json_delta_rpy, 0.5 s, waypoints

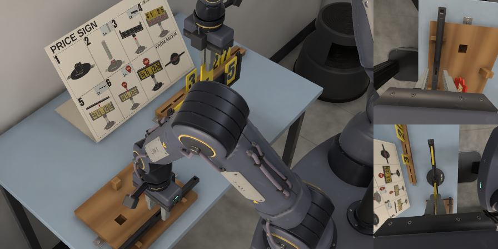R 449 4 285, 0 0 -100, -100 -1 0, 4. L 359 283 67, 0 0 -100, 100 0 0, 34. Base. Camera -99 715 1086, 43 -50 -75, -76 -65 0

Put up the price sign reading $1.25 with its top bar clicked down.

{"right": {"position": {"x": 0.5, "y": -0.4, "z": -18.3}, "grip": 0.00}, "left": {"position": {"x": 0.1, "y": 0.0, "z": 0.0}}, "base": {"forward": 0.0, "left": 0.1, "turn_left": 0.0}}
